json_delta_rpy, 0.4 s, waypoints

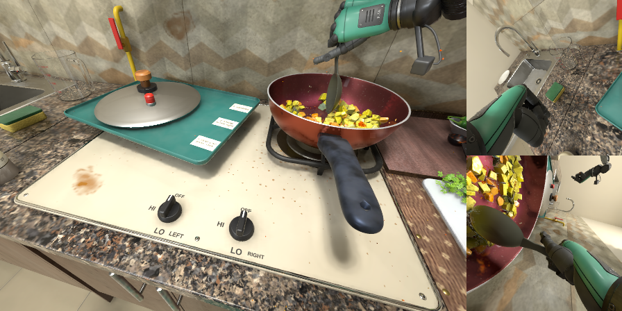R 773 -245 198, 89 3 -46, -3 100 0, 0, tips 62 98 78, 23 46 56, 5 44 53, -13 42 48, -28 40 49. L 617 517 196, -2 0 -100, -71 -70 2, 0, tips 21 -44 81, 18 -48 124, 6 -44 74, -10 -40 66, -22 -38 60. Base. Head 0 24. Camera 218 0 303, 76 0 -65, 0 -100 0

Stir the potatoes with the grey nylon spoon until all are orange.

{"right": {"position": {"x": -60.4, "y": -27.5, "z": 2.2}, "rotation": {"roll": -0.1, "pitch": 0.0, "yaw": -0.2}, "thumb": {"thumb_x": 2.1, "thumb_y": -2.3, "thumb_z": 1.8}, "index": {"index_x": 0.3, "index_y": 1.6, "index_z": -0.8}, "middle": {"middle_x": 0.0, "middle_y": 1.9, "middle_z": 0.3}, "ring": {"ring_x": 0.3, "ring_y": 1.7, "ring_z": -1.2}, "little": {"little_x": -0.1, "little_y": 0.5, "little_z": -0.4}}, "left": {"position": {"x": -0.2, "y": -0.3, "z": 0.0}, "thumb": {"thumb_x": 0.5, "thumb_y": -0.6, "thumb_z": 0.3}, "index": {"index_x": -0.6, "index_y": 0.3, "index_z": -0.6}, "middle": {"middle_x": 0.0, "middle_y": 0.0, "middle_z": -0.1}, "ring": {"ring_x": 0.0, "ring_y": 0.0, "ring_z": -0.1}, "little": {"little_x": 0.1, "little_y": 0.0, "little_z": -0.1}}, "base": {"forward": 0.1, "left": 0.1, "turn_left": 0.0}}
